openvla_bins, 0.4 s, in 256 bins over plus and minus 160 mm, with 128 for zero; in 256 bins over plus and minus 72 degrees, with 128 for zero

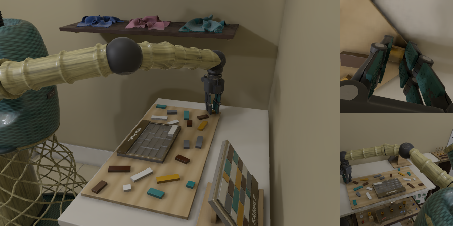R 200 -22 1300, 1 89 46, 96 -13 23, 22. Base. Camera 617, -2 -89 -46

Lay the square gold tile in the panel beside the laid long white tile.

109 117 97 128 134 131 41 128 128 128
